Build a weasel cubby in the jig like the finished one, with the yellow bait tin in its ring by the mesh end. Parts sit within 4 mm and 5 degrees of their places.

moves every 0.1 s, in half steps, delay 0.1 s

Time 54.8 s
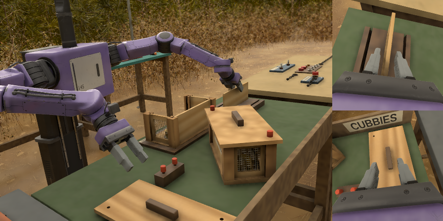C518 R473596432558567453437500422046e360541450 L585605639546569556578500437036e494538651

hold
L500500500502500499464
hold
hold
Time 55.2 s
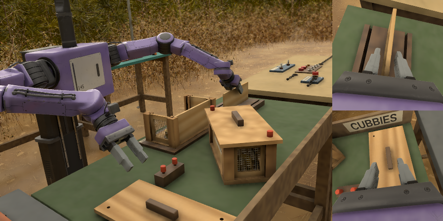C518 R473596432558567453437500422046e360541450 L585607638546569556578500437024e494538650

hold
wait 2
L500478500
L500454500
L500418500
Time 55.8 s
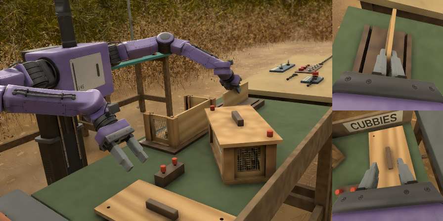C518 R473596432558567453437499422046e360541450 L585606638546569557578500437013e494538650

L496394499
L487378492
L472378480
L450394463
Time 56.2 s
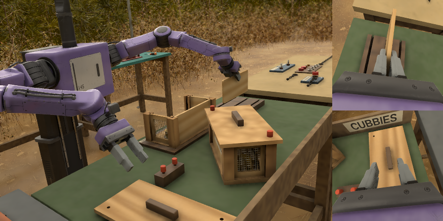C518 R473596432558567453437499422046e360541450 L584588638546569556578500437013e492530653

L432410451
L413434438
L404450430
L398468426
